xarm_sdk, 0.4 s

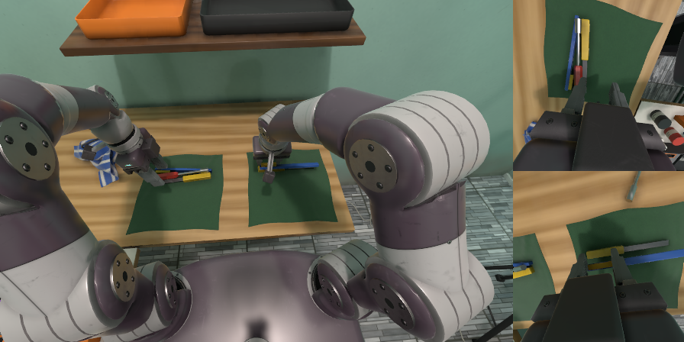R 408 -82 822, 32 0 -95, -4 -100 -1, 45. L 360 218 863, -2 -17 -98, -100 4 1, 44. Base. Head -6 56. Camera 11 -6 1359, 55 -6 -83, -10 -100 0
right.set_servo_cartesian([407.9, -81.9, 821.9, -179.4, -18.7, -2.2])
right.set_gripper_position(409)
left.set_servo_cartesian([359.8, 217.7, 862.7, 179.4, -10.0, -92.0])
left.set_gripper_position(400)
base.move(0.0, 0.0, 0.0)
head.move(-5.7, 56.1)

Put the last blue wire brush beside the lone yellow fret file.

right.set_servo_cartesian([402.6, -80.7, 813.1, -179.4, -18.1, -2.2])
right.set_gripper_position(387)
left.set_servo_cartesian([360.1, 217.7, 862.5, 179.4, -10.0, -92.0])
left.set_gripper_position(405)
head.move(-5.6, 56.1)
